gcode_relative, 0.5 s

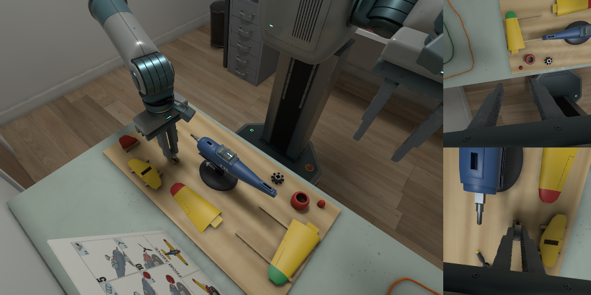R 600 -41 851, 0 0 -100, 100 -1 0, 15. L 454 368 1105, 0 0 -100, 0 -100 0, 54. Base. Camera 833 349 1427, -47 -40 -79, -67 74 2

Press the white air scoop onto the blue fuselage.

T1 G91 G1 X-33.7 Y57.6 Z91.1 A0.0 B0.0 C0.5 S0.1
